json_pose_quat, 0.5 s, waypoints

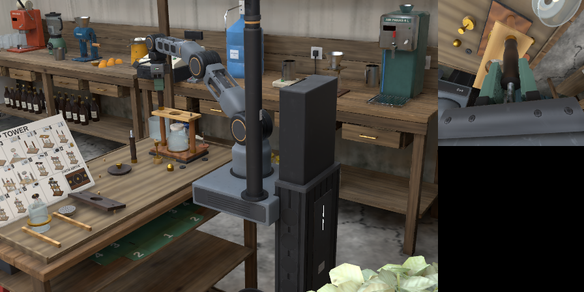R 630 -156 305, 0 0 -100, 59 -81 0, 24. Base. Camera -904 1451 833, 57 -75 -34, -80 -60 -4
{"arm": {"position": [0.630, -0.156, 0.305], "rotation": [0.001, -0.951, -0.310, -0.002], "gripper": 0.024}, "base": [0.000, 0.000, 0.000]}

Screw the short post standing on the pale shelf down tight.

{"arm": {"position": [0.630, -0.155, 0.306], "rotation": [0.003, -0.999, 0.039, -0.003], "gripper": 0.000}}
